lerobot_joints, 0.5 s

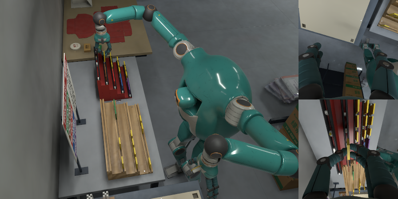R joints 58 102 -44 86 -77 95 18, 394 -555 1047, -1 1 -100, -97 25 1, 0, tips 0 -9 145, 12 9 146, -12 8 147. L joints 116 107 -82 113 -64 104 -58, 332 407 1154, 0 0 -100, 0 -100 0, 126, tips 0 75 145, 12 -74 147, -12 -74 147. Torso joints 476. Base. Camera 717 689 2083, -30 -58 -76, -90 42 4
{"right_j1.pos": 58.1, "right_j2.pos": 101.7, "right_j3.pos": -43.5, "right_j4.pos": 85.8, "right_j5.pos": -76.6, "right_j6.pos": 94.6, "right_j7.pos": 18.5, "right_grip.pos": 0, "right_thumb_x.pos": 0.0, "right_thumb_y.pos": -8.7, "right_thumb_z.pos": 145.1, "right_index_x.pos": 11.5, "right_index_y.pos": 9.2, "right_index_z.pos": 146.3, "right_middle_x.pos": -11.5, "right_middle_y.pos": 8.4, "right_middle_z.pos": 146.8, "left_j1.pos": 116.3, "left_j2.pos": 107.4, "left_j3.pos": -81.9, "left_j4.pos": 112.7, "left_j5.pos": -64.5, "left_j6.pos": 104.2, "left_j7.pos": -57.6, "left_grip.pos": 100, "left_thumb_x.pos": 0.0, "left_thumb_y.pos": 75.1, "left_thumb_z.pos": 145.4, "left_index_x.pos": 11.5, "left_index_y.pos": -74.1, "left_index_z.pos": 146.5, "left_middle_x.pos": -11.5, "left_middle_y.pos": -74.1, "left_middle_z.pos": 146.5, "t1.pos": 476.5, "forward.pos": 0.0, "left.pos": 0.0, "turn_left.pos": 0.0}

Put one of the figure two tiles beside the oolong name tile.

{"right_j1.pos": 57.9, "right_j2.pos": 101.8, "right_j3.pos": -50.4, "right_j4.pos": 86.6, "right_j5.pos": -76.5, "right_j6.pos": 87.5, "right_j7.pos": 17.5, "right_grip.pos": 0, "right_thumb_x.pos": 0.0, "right_thumb_y.pos": 8.2, "right_thumb_z.pos": 136.0, "right_index_x.pos": 11.5, "right_index_y.pos": -3.2, "right_index_z.pos": 141.1, "right_middle_x.pos": -11.5, "right_middle_y.pos": -5.1, "right_middle_z.pos": 140.2, "left_j1.pos": 116.3, "left_j2.pos": 107.4, "left_j3.pos": -82.0, "left_j4.pos": 112.7, "left_j5.pos": -64.5, "left_j6.pos": 104.2, "left_j7.pos": -57.6, "left_grip.pos": 100, "left_thumb_x.pos": 0.0, "left_thumb_y.pos": 75.1, "left_thumb_z.pos": 145.4, "left_index_x.pos": 11.5, "left_index_y.pos": -74.1, "left_index_z.pos": 146.5, "left_middle_x.pos": -11.5, "left_middle_y.pos": -74.1, "left_middle_z.pos": 146.5, "t1.pos": 476.6, "forward.pos": -0.2, "left.pos": 0.0, "turn_left.pos": 0.0}
